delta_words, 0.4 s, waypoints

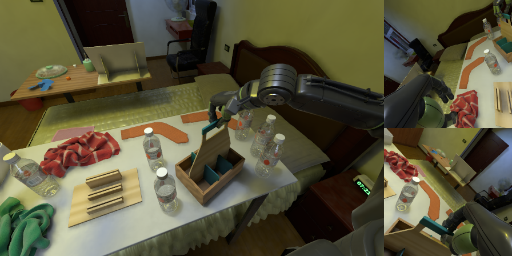R 79 342 392, -8 99 9, -60 -12 79, 1, tips 15 38 124, 25 53 126, 6 54 125, -11 43 56, -22 42 51. L -504 218 308, 6 99 11, -52 13 -84, 23, tips 15 -28 124, 24 -65 126, 6 -66 126, -10 -41 66, -22 -39 59. Base. Camera 1437, 0 68 73, 100 0 0

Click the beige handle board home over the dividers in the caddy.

R down 2 near 1 open 1t500498500i501502500m500502500r500500500l500500500 L right 0 tipaway 0 open 1t500500500m500500500r500500500l500500500 B500500500
